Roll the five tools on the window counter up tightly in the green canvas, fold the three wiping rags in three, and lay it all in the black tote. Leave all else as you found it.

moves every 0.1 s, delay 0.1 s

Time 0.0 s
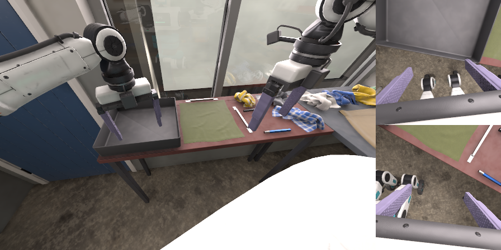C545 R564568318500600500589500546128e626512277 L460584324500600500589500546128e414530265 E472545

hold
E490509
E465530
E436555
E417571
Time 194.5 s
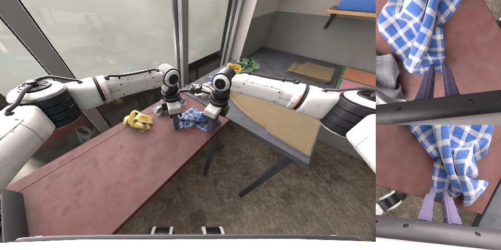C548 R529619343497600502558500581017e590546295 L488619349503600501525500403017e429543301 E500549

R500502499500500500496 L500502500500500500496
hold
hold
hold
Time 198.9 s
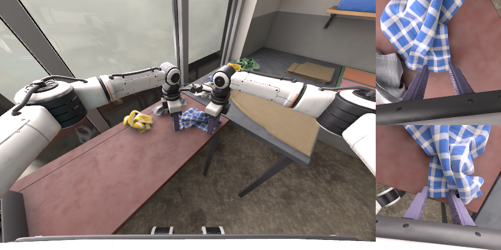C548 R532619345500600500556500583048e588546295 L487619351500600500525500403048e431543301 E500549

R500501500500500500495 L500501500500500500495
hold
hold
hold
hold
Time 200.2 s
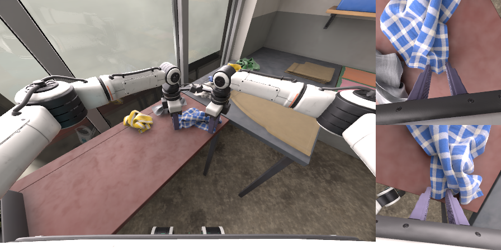C548 R532619345500600500556500583034e588546295 L487619351500600500525500403034e432544301 E500549

hold
R500501500500500500495 L500501500500500500495
hold
hold
R500501500500500500495 L500501500500500500495
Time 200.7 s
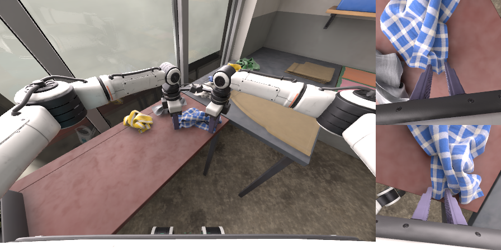C548 R532619345500600500556500583029e588546295 L487619351500600500525500403029e431544301 E500549

hold
hold
R500501500500500500496 L500501500500500500496
hold
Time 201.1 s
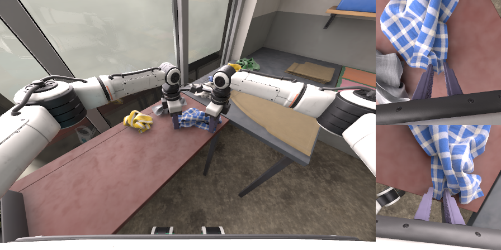C548 R532619345500600500556500583024e588546295 L487619351500600500525500403024e431544301 E500549

hold
R500501500500500500495 L500501500499500500495
hold
hold
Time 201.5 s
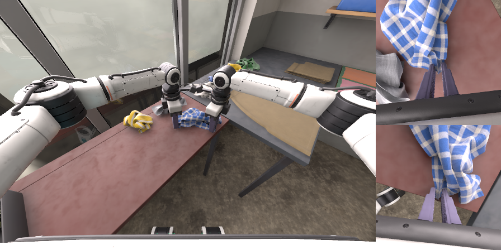C548 R532619345500600500556500583016e588546295 L487619351500600500525500403015e431544301 E500549

hold
hold
R500501500500500500492 L500501500500500500492
R500501500500500500492 L500501500500500500492
R500501500499500500495 L500501500500500500495
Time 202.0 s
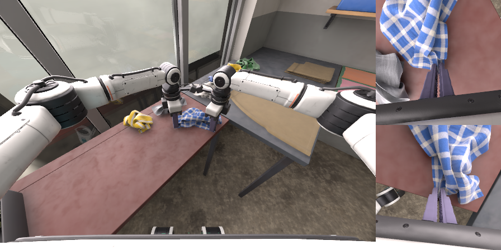C548 R532619345500600500556500583005e588546295 L487619351500600500525500403006e432544301 E500549

hold
hold
hold
hold
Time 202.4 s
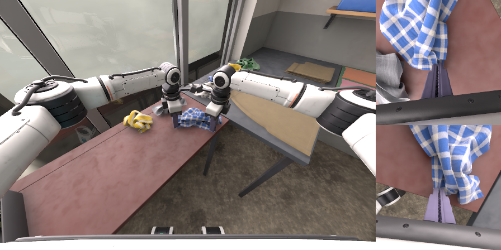C548 R532619345500600500556500583002e588546295 L487619351500600500525500403002e431544301 E500549

hold
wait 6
R496491496500492500500e501492501 L495491494500504500500e490491499
R492481492500484500500 L490480486500507500500
R492473491501481500500 L488474483500508500500
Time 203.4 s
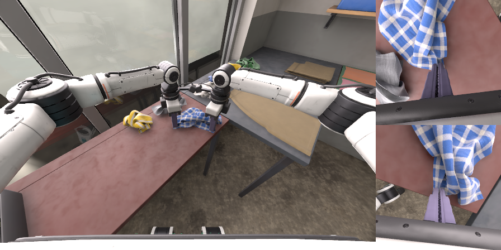C548 R531616343500600500549500587002e588545295 L485616349500600500521500402002e430542301 E500549

R492472490500481500500 L490473482500509500500
R493472490499481500500 L492472483499509500500
R493471489499480500500 L492470482499508500500
R493470489500480500500 L493469482499508501500
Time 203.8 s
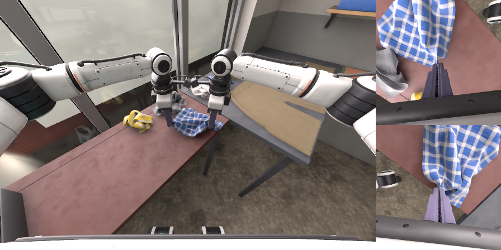C548 R527604339500600500522500598002e588539296 L481604342500600500508500400002e420536299 E500549

R493469488501482500500 L494469482500508501500e488483495
R495467487503489500500e505481498 L495467482503506500500e485481493
R496466485506497500500 L495466482506502500500e483479491
R497464483508500500500 L497464481508500500500
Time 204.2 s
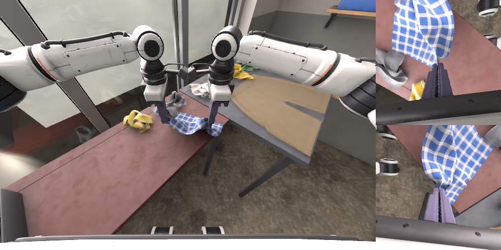C548 R525590334500600504501496600002e590533295 L478590334500600504499504400002e413529296 E500549

R499463482508500500500 L498462481508500500500
R502460481508500500500 L499460480508500500500
R502459479508500500500 L501460480508500500500
R503458477508500500500e508473490 L502458479508500501500
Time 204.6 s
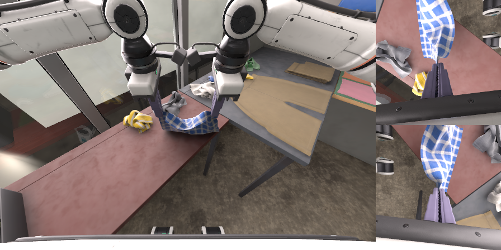C548 R525573325500599517501483598002e594524292 L477573325500598517499517402002e407519292 E500549

R504460478507500499500e508464486 L502460480507500500500
R503475486504500500500e505474489 L501475488504500500500
R501492496501500500500
L501501501
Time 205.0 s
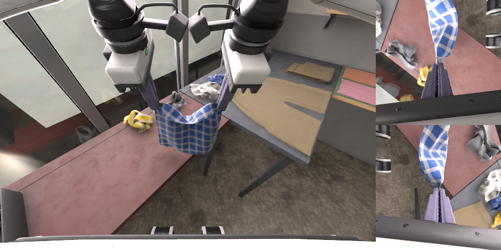C548 R526559318500597526501474597002e597512288 L478559319500597526499526403002e405511289 E500549

R500501501
hold
hold
hold
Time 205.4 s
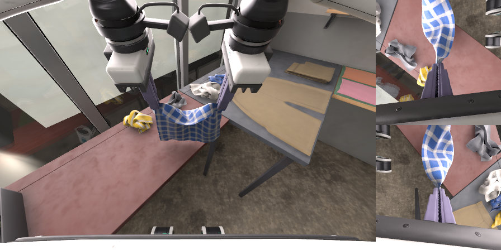C548 R526559318500597526501474597002e597512288 L478559318500597526499526403002e406511289 E500549

hold
hold
hold
hold
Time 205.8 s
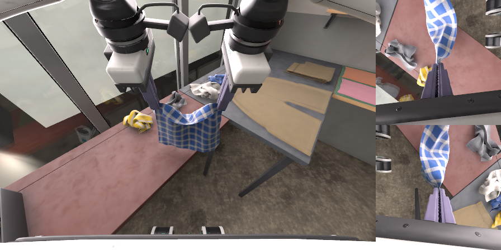C548 R526559318500597526501474597002e597512287 L478559318500597525499525403002e406511289 E500549

hold
hold
hold
hold
